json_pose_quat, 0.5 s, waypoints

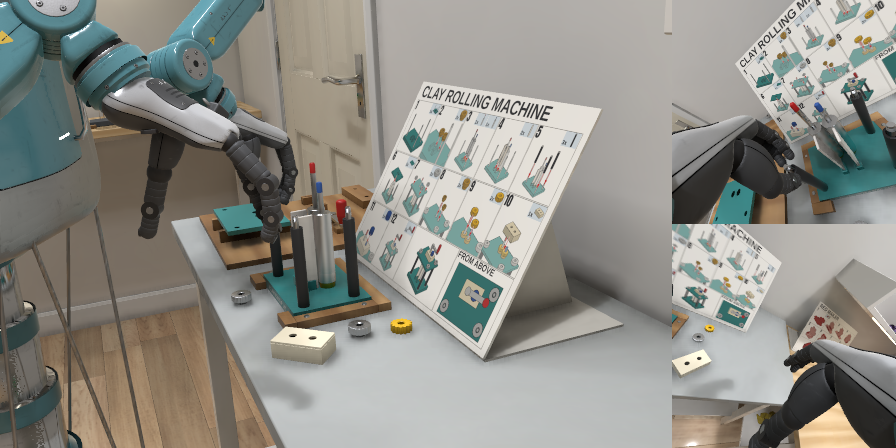R 439 -228 211, 0 0 -100, 100 0 0, 96, tips 15 -12 123, 21 106 124, 4 106 125. L 387 142 136, 2 2 -100, -64 -77 -3, 20, tips 15 -29 125, 24 -64 126, 6 -65 126. Base. Camera 679 -814 393, -20 94 -29, 98 18 -8
{"right": {"position": [0.439, -0.228, 0.211], "rotation": [0.000, -0.707, -0.707, 0.000], "gripper": 0.096, "thumb": [0.015, -0.012, 0.123], "index": [0.021, 0.106, 0.124], "middle": [0.004, 0.106, 0.125]}, "left": {"position": [0.387, 0.142, 0.136], "rotation": [0.012, -0.940, 0.341, -0.007], "gripper": 0.020, "thumb": [0.015, -0.029, 0.125], "index": [0.024, -0.064, 0.126], "middle": [0.006, -0.065, 0.126]}, "base": [0.000, 0.000, 0.000]}

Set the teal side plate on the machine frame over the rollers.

{"left": {"position": [0.387, 0.142, 0.203], "rotation": [0.013, -0.940, 0.341, -0.006], "thumb": [0.016, -0.030, 0.125]}}
